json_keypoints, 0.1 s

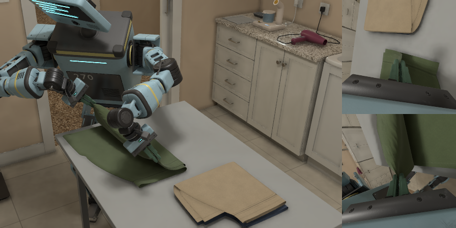R 337 60 937, -46 55 -70, 45 -53 -72, 4. L 625 390 889, -13 57 -81, 54 -64 -54, 5. Base. Camera 1803 597 1723, -87 -11 -48, -14 99 2
{"right": {"points": [392.8, -5.5, 1020.7, 331.8, 66.8, 945.8, 342.7, 53.8, 928.3]}, "left": {"points": [640.1, 321.3, 986.1, 631.2, 382.4, 882.5, 617.8, 398.2, 895.9]}, "base": [0.0, 0.0, 0.000]}

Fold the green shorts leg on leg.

{"right": {"points": [405.2, -22.0, 998.3, 342.7, 52.0, 926.3, 354.0, 38.5, 907.3]}, "left": {"points": [645.7, 311.9, 974.9, 635.4, 377.3, 874.3, 624.7, 389.9, 885.6]}, "base": [-0.1, 0.1, 0.000]}
